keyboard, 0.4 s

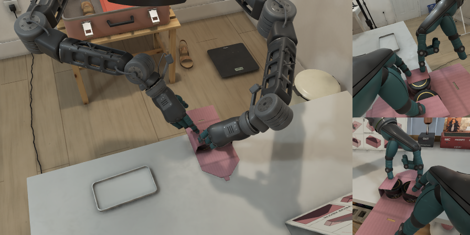R 57 828 628, 55 82 17, 30 -1 -95, 63, tips 15 -9 124, 15 95 126, 6 44 74, -10 40 66. L 124 829 561, -13 93 35, 94 0 35, 45, tips 16 -6 124, 15 -87 125, 7 -44 74, -10 -40 66. Base. Camera 1723, 1 80 61, 100 -1 0

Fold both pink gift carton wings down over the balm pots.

R> a2 r4 w2 z3 index 0 4 0 L> z2 thumb -1 1 1 index 0 1 0
